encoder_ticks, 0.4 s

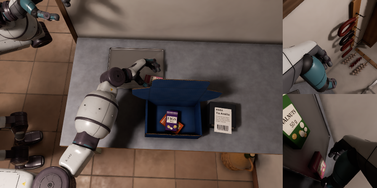R joints 125 22 -95 83 36 -46 9, 993 50 57, 66 -31 -68, 48 88 6, 71, tips 22 12 153, 30 103 154, 6 104 154. L joints 86 29 -10 142 14 -89 108, 681 181 465, 78 -63 -3, -62 -76 -21, 40, tips 21 -28 153, 30 -88 154, 6 -88 154. Torso joints 271. Base. Camera 833 -385 1044, 8 34 -94, 98 -21 1
3471,2295,964,2987,2460,1519,2153,71,22,12,153,30,103,154,6,104,154,3031,2382,1934,3660,2213,1040,3274,40,21,-28,153,30,-88,154,6,-88,154,271,0,0,2048

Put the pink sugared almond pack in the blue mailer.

3450,2287,961,2974,2433,1530,2166,71,22,12,153,30,103,154,6,103,155,3032,2382,1935,3660,2213,1040,3274,40,21,-28,153,30,-89,155,6,-89,154,270,0,0,2048
